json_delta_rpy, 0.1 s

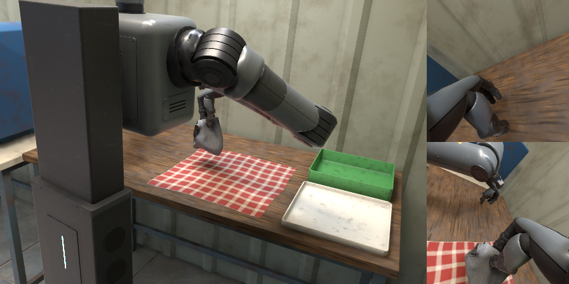R 434 42 169, 0 -1 -100, 48 88 -1, 7, tips 15 27 124, 24 49 125, 6 50 126, -13 47 120. L 446 315 92, -2 -1 -100, -80 -59 2, 46, tips 17 -15 123, 26 -78 124, 6 -78 124, -15 -78 121. Base. Camera -588 -648 587, 78 50 -37, 56 -83 6

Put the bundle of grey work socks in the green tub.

{"right": {"position": {"x": 11.0, "y": -20.2, "z": 2.7}, "rotation": {"roll": 0.1, "pitch": 0.0, "yaw": -5.3}, "grip": 0.00}}
